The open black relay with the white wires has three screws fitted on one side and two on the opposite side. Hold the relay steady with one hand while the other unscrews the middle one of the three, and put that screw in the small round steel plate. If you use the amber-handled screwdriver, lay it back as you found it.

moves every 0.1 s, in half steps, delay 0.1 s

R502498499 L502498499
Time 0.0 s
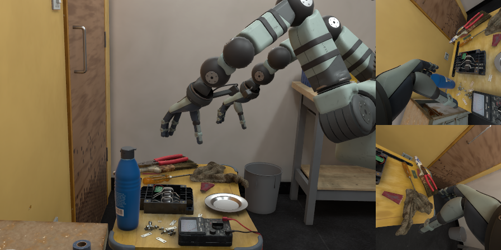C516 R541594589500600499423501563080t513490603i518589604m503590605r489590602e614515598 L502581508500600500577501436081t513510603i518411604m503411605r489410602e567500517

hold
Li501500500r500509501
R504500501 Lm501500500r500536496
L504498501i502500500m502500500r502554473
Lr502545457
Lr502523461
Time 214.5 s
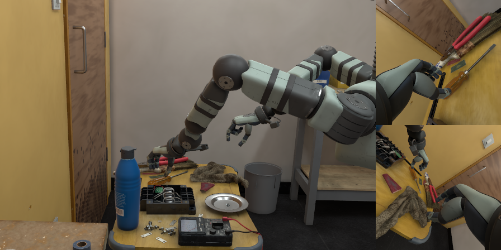C516 R547613602470595506406469515019t513517605i513561605m506536562r491534555e629541639 L483632581481596519569527433038t513486605i518435605m504435605r490435602e530540511

hold
hold
hold
L500518500
L501536502
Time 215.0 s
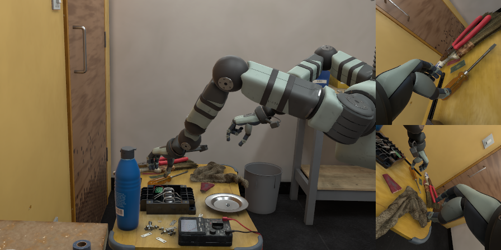C516 R547613602470595506406469515019t513517605i513561605m506536562r491534555e629541639 L483632581481596519569527433038t513486605i518436605m504435605r490435602e530541511

L500540500
L501528502
L502514499
hold
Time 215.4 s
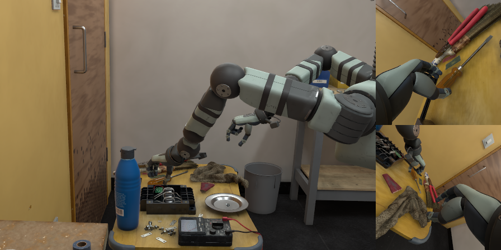C516 R547613602470595506406469515019t513517605i513561605m506536562r491534555e629541639 L482639582481596519569527433038t513486605i518436605m504435605r490435602e529546514

hold
hold
L502502499t500496500i500504500m500503500r500504500
L502504499t500495500i500505500m500505500r500505500
L502504499t500495500i500505500r500505500
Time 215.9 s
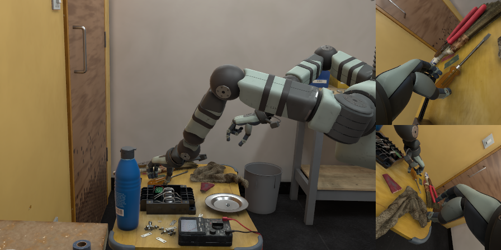C516 R547613602470595506406469515019t513517605i513561605m506536562r491534555e629541639 L483640582481596519569527433037t513486605i518436605m504436605r490435602e529547514

L502502499t500495500i500505500m500505500r500505500
L502502499t500495500i500505500m500505500r500505500
Li500505500m500505500r500505500
Lt500495500m500505500r500505500
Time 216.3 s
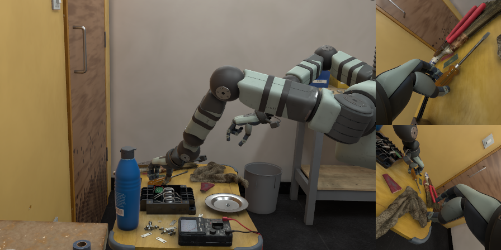C516 R547613602470595506406469515019t513517605i513561605m506536562r491534555e629541639 L483641582480596519569527433025t513480605i518442605m504442605r490442602e529547514

L502502499t500499500i500501500m499500500r500506500
Lt500491498i500505499m500501499r500501500
Lt501483495i500509497m500503498r500503499
Lt502478493i499512496m500505498r500504499
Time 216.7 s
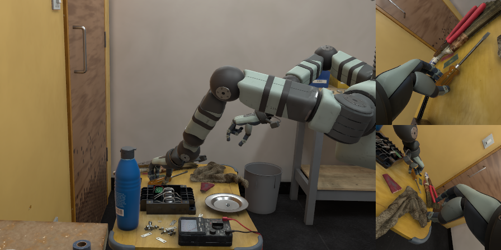C516 R547613602470595506406469515019t513517605i513561605m506536562r491534555e629541639 L482641582480596519569527433023t513480605i518444606m503444605r489445603e529547514

hold
L502500499i499512496m500506498r500504499
L502496499498502499500r501505498
L501492502494504493500
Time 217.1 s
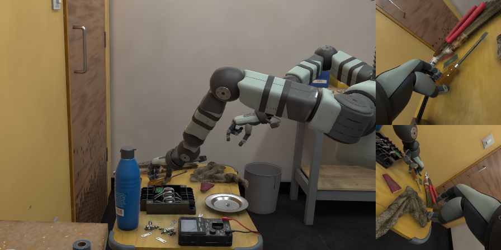C516 R547613602470595506406469515019t513517605i513561605m506536562r491534555e629541639 L483641582480596519569527433020t513478604i517445605m503444605r489445603e529547514

L497490505488510487500t501479493m501505499r501504499
R502498499 L494488508481516483500
L492490508476518480500r500502500
L493492510476518480500
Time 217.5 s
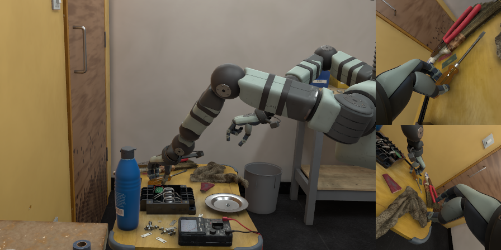C516 R547613602470595506406469515019t513517605i513561605m506536562r491534555e629541639 L482640582490599512566515426020t514478605i517445605m504445605r490446602e530546516

L494496510474518480500
L494498510474520480500
L496498509474518482500t499479493r500504499
L496500509475518484500
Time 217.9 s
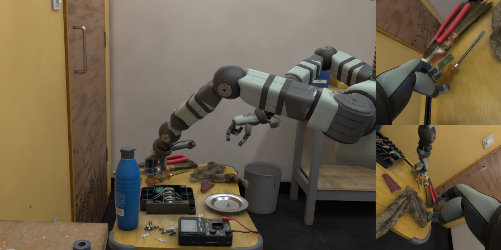C516 R547613602470595506406469515019t513517605i513561605m506536562r491534555e629541639 L481640584504600493555492417020t514478605i517445605m504445605r490446603e532548524

L498502509475516486500
L500504506480514489500
L501504504488508493500
L502504501493504498500
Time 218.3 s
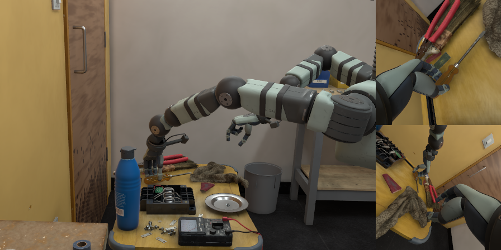C516 R547613603470595506406469515019t513517605i513561605m506536562r491534555e629541639 L480640585513596476544472414020t514478605i517445605m504445605r489446603e535558533

hold
hold
L503498497500500500500
hold
L502498499500502500500
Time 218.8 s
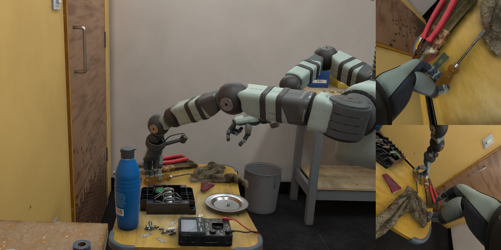C516 R547613602470595506406469515019t513517605i513561605m506536562r491534555e629541639 L480641586513595472542469414020t514478605i517445605m504445605r489446603e536561535

L502500499500506500500
L503500497500510500500t498479493i500511497r501504498
hold
L503500497
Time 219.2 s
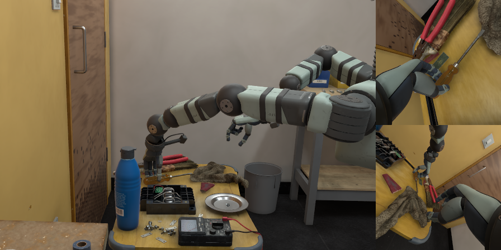C516 R547613602470595506406469515019t513517605i513561605m506536562r491534555e629541639 L480641586512595472538469413020t514478605i517445605m504445605r489446602e536562535

hold
hold
Lt498484496i500509498m500503499r500502499
Lt499495499i500503500m500501500r500501500
Lt500501500i500499500m500499500r500499500
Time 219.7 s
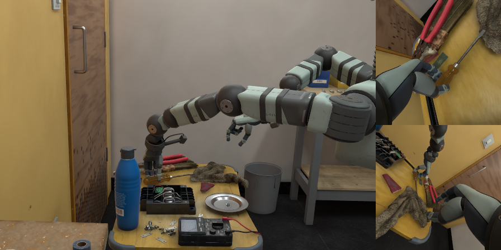C516 R547613602470595506406469515019t513517605i513561605m506536562r491534555e629541639 L480641586512595472537469413020t513478605i517445605m504445605r490446602e535562535

hold
Li500499500m500499500r500499500
Lt500500499i500498500m500498500r500498500
Lt500502500i500496500m500497500r500497500
